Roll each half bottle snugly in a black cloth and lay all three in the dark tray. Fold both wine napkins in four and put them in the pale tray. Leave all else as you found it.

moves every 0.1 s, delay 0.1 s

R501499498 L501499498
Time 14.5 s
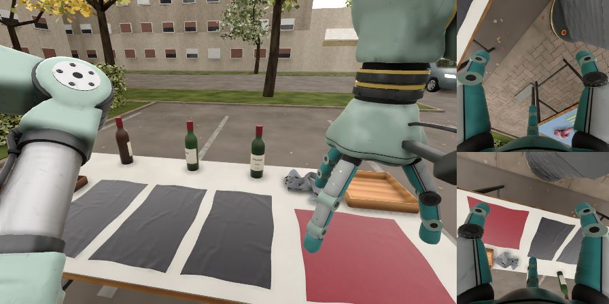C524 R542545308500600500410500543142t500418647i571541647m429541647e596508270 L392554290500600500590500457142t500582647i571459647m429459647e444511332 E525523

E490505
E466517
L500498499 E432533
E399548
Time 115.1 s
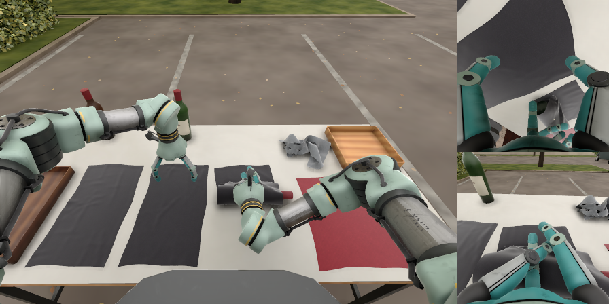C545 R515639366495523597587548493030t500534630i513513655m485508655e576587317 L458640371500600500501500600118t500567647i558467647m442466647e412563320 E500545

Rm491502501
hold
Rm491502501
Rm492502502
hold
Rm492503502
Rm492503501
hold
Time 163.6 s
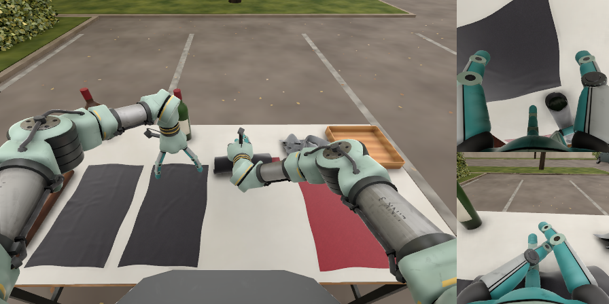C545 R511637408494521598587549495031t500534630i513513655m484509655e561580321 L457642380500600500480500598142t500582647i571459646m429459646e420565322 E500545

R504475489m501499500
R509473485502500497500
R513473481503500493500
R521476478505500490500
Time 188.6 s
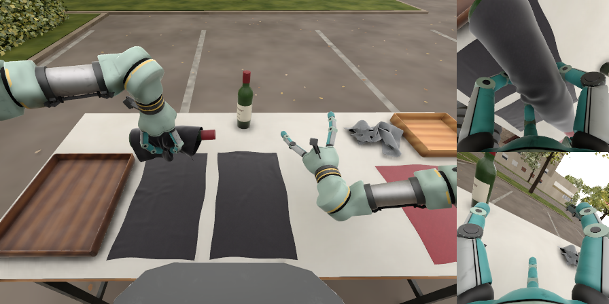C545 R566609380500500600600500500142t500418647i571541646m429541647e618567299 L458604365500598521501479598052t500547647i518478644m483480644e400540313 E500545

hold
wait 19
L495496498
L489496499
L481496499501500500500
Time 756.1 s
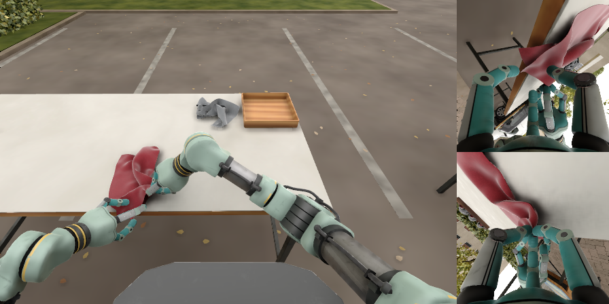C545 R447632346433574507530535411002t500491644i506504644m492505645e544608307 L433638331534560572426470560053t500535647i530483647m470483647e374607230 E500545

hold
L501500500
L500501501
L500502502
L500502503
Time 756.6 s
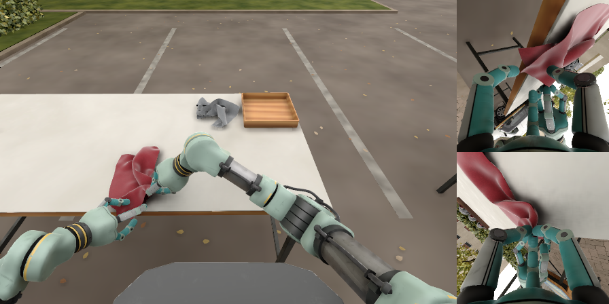C545 R447632346433574507530535411002t500491644i506504644m492505645e544608307 L433639331534560572426470560053t500535647i530483647m470483647e375607230 E500545

L501501506e500501509
L501499508e500501512
L501496507500499501500e499500511
L501495504e499499508
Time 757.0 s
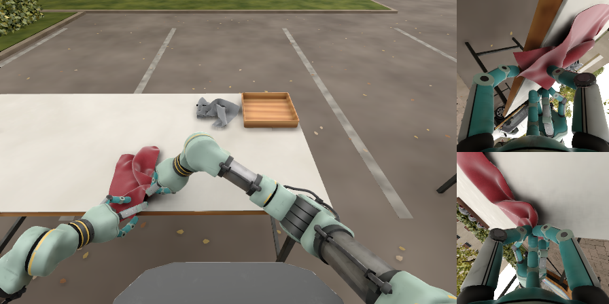C545 R447632346433574507530535411002t500491644i506504644m492505645e544608307 L433639334534560572426470560053t500535647i530483647m470483647e375608233 E500545

L501493501e498498505
L501492500e498497504
L501492499e498498503
L501492499
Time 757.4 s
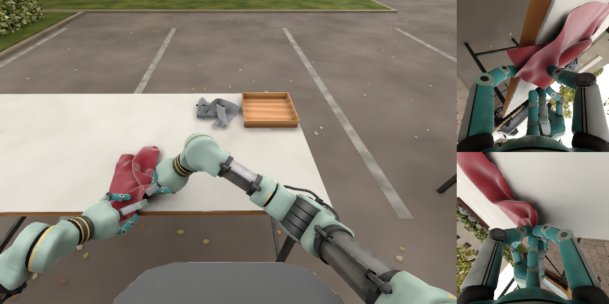C545 R447632346433574507530535411002t500491644i506504644m492505645e544608307 L433637335533560572425470559053t500535647i530483647m470483647e374607234 E500545

hold
hold
hold
hold
L500498498500501499500t500498499i498501499m503501499
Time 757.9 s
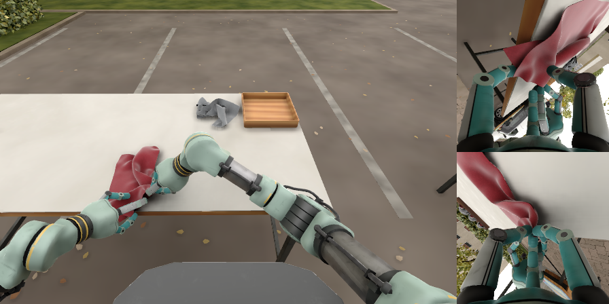C545 R447632346433574507530535411002t500491644i506504644m492505645e544608307 L433636335533560572425470559053t500535647i530483647m470483647e374607234 E500545

Lt500494499i493504498m507504498
L500499497t500499500i499501500m501501500
Lt500497499i495503499m505503499
L500499497t500498501i499501501m501501501
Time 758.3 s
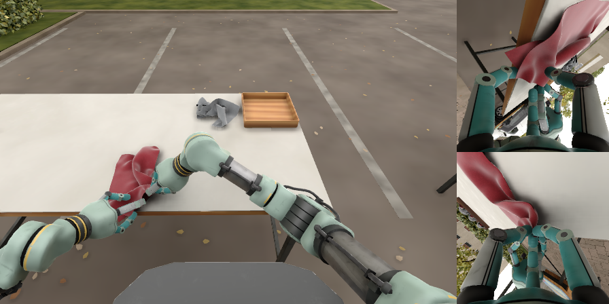C545 R447632346433574507530535411002t500491644i506504644m492505645e544608307 L433636334534560572426470560045t500532646i526485646m474485646e373606234 E500545

L500498497t500496501i497502501m504502501
L500498497t500497501i497502501m503502501
L501499497t500495500i496502500m504502500
L501499497t500494500i495503500m505503500
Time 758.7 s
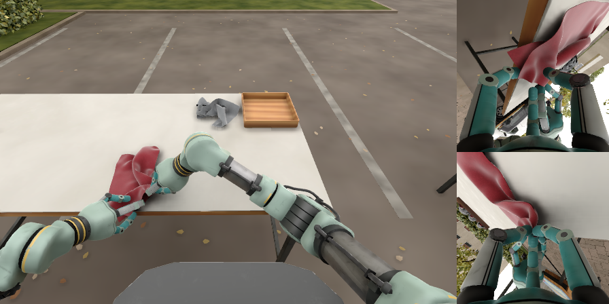C545 R447632346433574507530535411002t500491644i506504644m492505645e544608307 L433636333534560572426470560036t500527647i522487647m478487647e373605233 E500545

L501499497t500494500i495503500m505503500
L500499497t500494500i495502500m505502500
L500500497t500497499i496502499m504502499
L500501496t500493497i492505496m509505496
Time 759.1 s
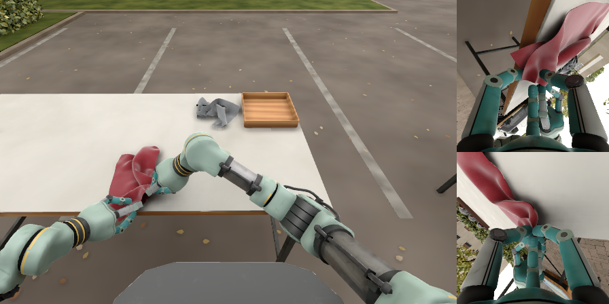C545 R447632346433574507530535411002t500491644i506504644m492505645e544608307 L432636333534560572426470560023t500520647i517490647m483490647e373605232 E500545

L501501497t500495500i496503500m505503500
L501501497t500497501
L501501497t500498502i499500502m501501502
L500502497t500496500i497502500m503502500
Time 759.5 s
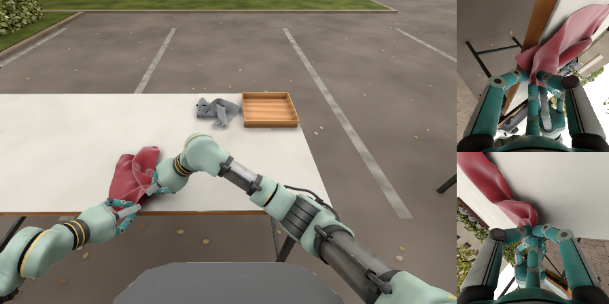C545 R447632346433574507530535411002t500491644i506504644m492505645e544608307 L432637332534560572426470560013t500515647i513493647m488493647e373606231 E500545

L500502497t500498499i497501499m503502499
L500502496t500493497i492505496m508505496
Lt500490495i488507493m513507493
L501500498t500490495i488507493m512507492
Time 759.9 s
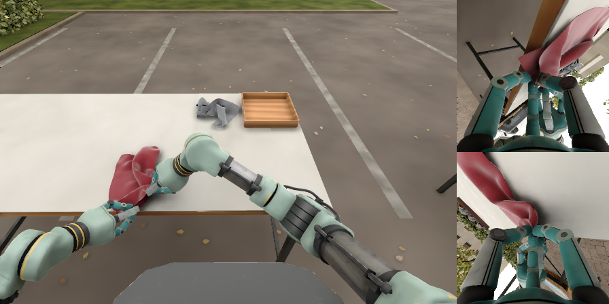C545 R447632346433574507530535411002t500491644i506504644m492505645e544608307 L432639331534560572426470560001t500510645i507495644m494496645e374606230 E500545

Lt500492496m509506494
L501499499m509506494
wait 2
L500498498
L499497498
R500499498 L498496498
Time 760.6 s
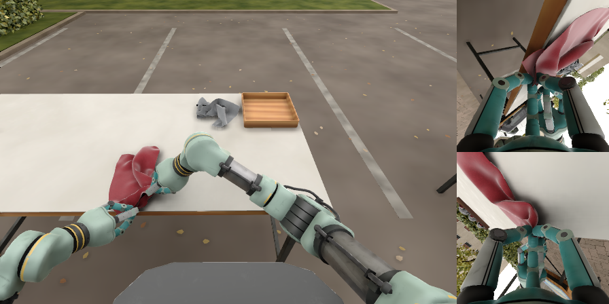C545 R447632346433574507530535411002t500491644i506504644m492505645e544608307 L432639331534560572426470560000t500510645i507495644m495496644e373606229 E500545

L497495499
R499499497 L495495498
R499499497 L494495498
R499499496 L494496497
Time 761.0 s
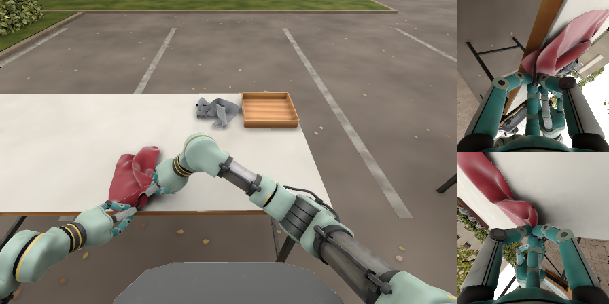C545 R446632346433574507530535411002t500491644i506504644m492505645e544608307 L430637331534560572426470560000t500510645i507495644m495496644e372603229 E500545

R499499497 L494497497
R499498497 L493498497
R498498497 L493499497
R498498497 L494500498
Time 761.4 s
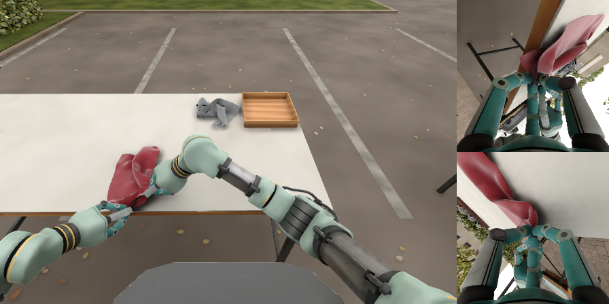C545 R445633345433574507530535411002t500491644i506504644m492505645e544608307 L428637330534560572426470560000t500510645i507495644m495496644e370601227 E500545

R499498497 L495500498
R500499497 L496500498
R500499498 L498499498
L499499498
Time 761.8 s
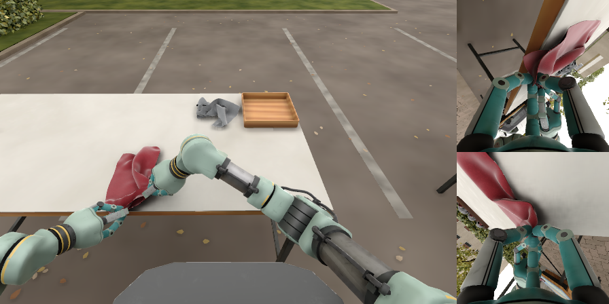C545 R445633344433574507530535411002t500491644i506504644m492505645e543608307 L426637329534560572426470560000t500510645i507495644m495496644e370600226 E500545

hold
R501498499
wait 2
R501497499 L501497500500500501500
R501495499501500499500 L500495501
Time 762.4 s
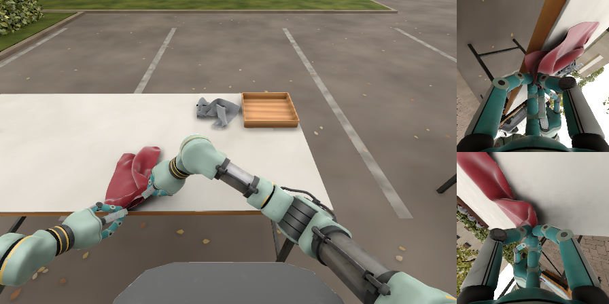C545 R444633344433574507530535411002t500491644i506504644m492505645e543608307 L425638329534560572426470560000t500510645i507495644m495496644e370599226 E500545

R502493500503500497500 L499492502500501501500
R502491500504501495500 L498489504500501501500e492488510
R502489501505501494500 L498486506500502502500
R502487501506502493500 L498483507500502502500
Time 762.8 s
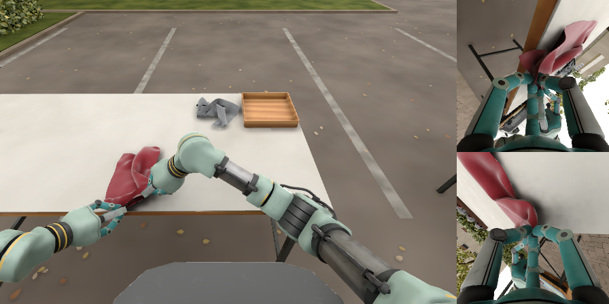C545 R445631344436577510531537412002t500491644i506504644m492505645e542605309 L424635331534561572427470561000t500510645i507495644m495496644e367596229 E500545

R502484502507502492500 L497481509499503502500
R502481502508502491500e488483509 L496478510499503502500
R502479504509502490500 L496476512499503503500
R502479504509502489500 L497475512500503503500
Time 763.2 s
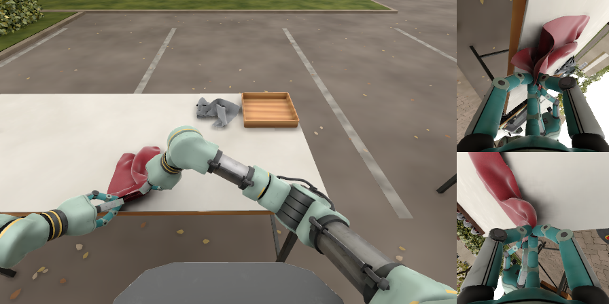C545 R445625346445581518533541415002t500491644i506504644m492505645e539600312 L423629334535562570430468564000t500510645i507495644m495496644e364589235 E500545

R502478505509502489500 L498474513500503503500
R502477504509502490500 L499474513499503502500
R502477504509502493500 L499473514499502502500
R503476505508502496500 L500473515
